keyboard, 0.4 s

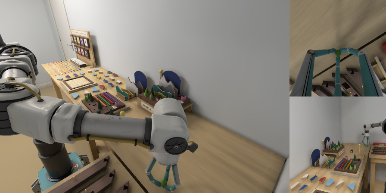R 58 520 308, 0 100 0, -44 0 -90, 16, tips 0 -14 199, 11 7 199, -14 8 199. Base. Camera 554, -1 48 88, 100 2 0

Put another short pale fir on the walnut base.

> a41 r55 w51 e1 x14 thumb 0 -1 0
